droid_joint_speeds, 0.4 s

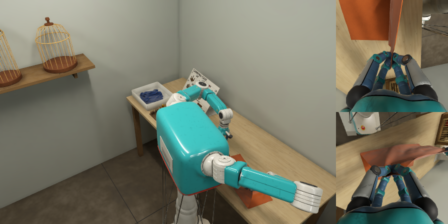R joints 87 77 -119 134 101 -20 7, 287 -198 199, -4 58 -81, 73 57 37, 0, tips 0 -6 123, 6 0 124, 0 6 125, -8 0 125. L joints 64 52 -74 128 -102 85 -47, 310 164 199, -6 -4 -100, -71 -70 7, 0, tips 0 6 124, 8 0 124, 0 -7 124, -5 0 127. Torso joints 571. Base. Camera -420 -893 1353, 26 76 -59, 94 -34 -2

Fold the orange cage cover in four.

[-0.37, 0.12, 0.13, 0.29, -1.30, -0.01, 0.96, 1.00, 0.000, 0.000, 0.000, 0.000, 0.000, 0.000, 0.000, 0.000, 0.000, 0.000, 0.000, 0.000, -0.07, 0.00, -0.08, 0.29, -0.25, 0.03, 0.28, 1.00, 0.000, 0.000, 0.000, 0.000, 0.000, 0.000, 0.000, 0.000, 0.000, 0.000, 0.000, 0.000, 0.001, 0.000, 0.000, 0.000]
